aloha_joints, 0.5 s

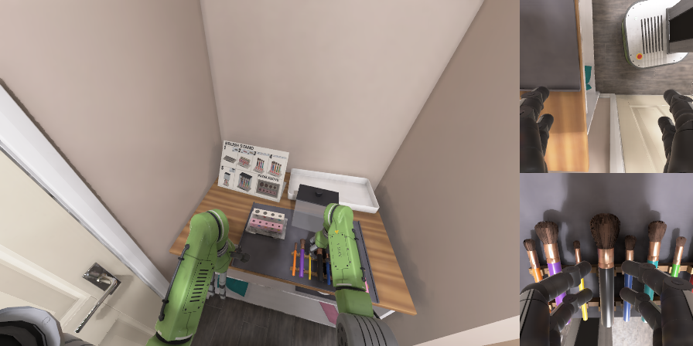R joints 5 -19 75 45 135 127 -130, 491 -232 883, 0 0 -100, -17 -98 0, 34, tips 19 -25 147, 18 25 146, -18 24 147, -18 -25 147. L joints -11 -55 94 79 117 155 115, 365 131 987, 3 -5 -100, -98 20 -4, 126, tips 18 74 147, 18 -74 147, -18 -74 147, -18 74 147. Torso joints 747. Base. Camera 118 5 1606, 78 5 -62, 6 -100 0
[-0.195, -0.965, 1.637, 1.384, 2.036, 2.703, 2.002, 1.00, 0.018, 0.074, 0.147, 0.018, -0.074, 0.147, -0.018, -0.074, 0.147, -0.018, 0.074, 0.147, 0.086, -0.324, 1.302, 0.794, 2.358, 2.218, -2.270, 0.27, 0.019, -0.025, 0.147, 0.018, 0.025, 0.146, -0.018, 0.024, 0.147, -0.018, -0.025, 0.147, 0.747, 0.000, 0.000, 0.000]

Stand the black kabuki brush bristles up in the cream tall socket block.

[-0.195, -0.965, 1.637, 1.383, 2.036, 2.704, 2.001, 1.00, 0.018, 0.074, 0.147, 0.018, -0.074, 0.147, -0.018, -0.074, 0.147, -0.018, 0.074, 0.147, 0.084, -0.330, 1.288, 0.806, 2.370, 2.199, -2.256, 0.18, 0.019, -0.021, 0.147, 0.018, 0.021, 0.146, -0.018, 0.020, 0.147, -0.018, -0.021, 0.147, 0.747, 0.000, 0.000, 0.000]
